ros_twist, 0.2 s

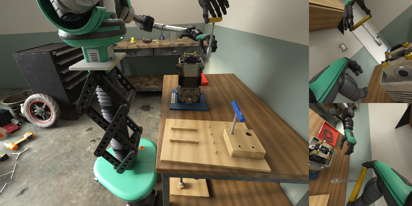R 498 -34 1215, 36 -23 -91, 52 85 -1, 96, tips 21 -11 121, 23 117 119, 4 118 125, -15 130 111, -34 116 93. L 550 154 1044, 30 -51 -81, -37 72 -59, 42, tips 15 -18 124, 21 -75 125, 4 -76 125, -9 -41 57, -21 -41 52. Base. Camera 316 -740 1242, -10 85 -51, 100 8 -6

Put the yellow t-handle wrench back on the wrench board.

right_twist: {linear: {x: 0.128, y: -0.153, z: -0.079}, angular: {x: 0.00, y: 0.01, z: 0.68}}
right_gripper: {position: 0.096}
right_thumb: {thumb_x: 0.000, thumb_y: 0.000, thumb_z: 0.000}
right_index: {index_x: 0.000, index_y: 0.000, index_z: 0.000}
right_middle: {middle_x: 0.000, middle_y: 0.000, middle_z: 0.000}
right_ring: {ring_x: 0.000, ring_y: 0.000, ring_z: 0.000}
right_little: {little_x: 0.000, little_y: 0.000, little_z: 0.000}
left_twist: {linear: {x: 0.000, y: 0.000, z: 0.000}, angular: {x: 0.00, y: 0.00, z: 0.00}}
left_gripper: {position: 0.042}
left_thumb: {thumb_x: 0.000, thumb_y: 0.000, thumb_z: 0.000}
left_index: {index_x: 0.000, index_y: 0.000, index_z: 0.000}
left_middle: {middle_x: 0.000, middle_y: 0.000, middle_z: 0.000}
left_ring: {ring_x: 0.000, ring_y: 0.000, ring_z: 0.000}
left_little: {little_x: 0.000, little_y: 0.000, little_z: 0.000}
cmd_vel: {linear: {x: 0.000, y: 0.000}, angular: {z: 0.00}}
